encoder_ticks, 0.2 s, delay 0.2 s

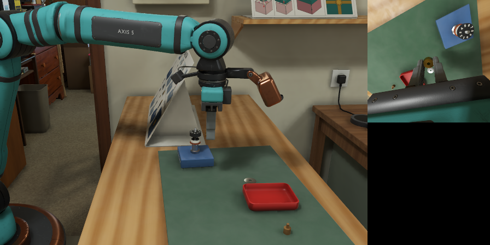R joints 6 18 76 0 86 -12, 834 -81 133, 0 1 -100, -11 99 1, 20. Base. Camera 901 -863 450, -16 92 -35, 99 17 0
2117,2249,2914,2051,3027,1910,20,0,0,2048

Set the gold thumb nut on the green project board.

2155,2295,2934,2051,2959,2029,16,0,0,2048
